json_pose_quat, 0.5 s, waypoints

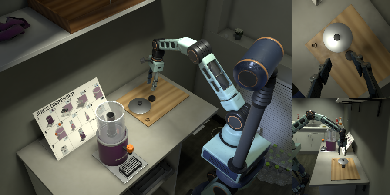R 642 -19 976, 5 14 -99, 93 -38 0, 60. Base. Camera -401 1051 2245, 52 -52 -68, -69 -72 2
{"arm": {"position": [0.642, -0.019, 0.976], "rotation": [0.044, -0.828, -0.556, -0.062], "gripper": 0.060}, "base": [0.000, 0.000, 0.000]}

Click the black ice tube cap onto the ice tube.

{"arm": {"position": [0.663, -0.062, 0.894], "rotation": [0.041, -0.816, -0.573, -0.056], "gripper": 0.063}}
